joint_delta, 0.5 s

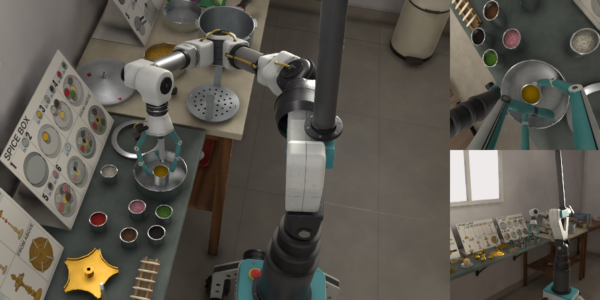R joints 62 49 -53 117 -93 96 -49, 415 -93 49, -10 29 -95, 31 -90 -31, 74, tips 0 53 155, 33 19 200, -33 19 199. Torso joints 250. Camera 246 1029 1479, 0 -66 -76, -99 -9 8

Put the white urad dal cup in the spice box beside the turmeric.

R578449471467502570460499t500500500i500500500m500500500
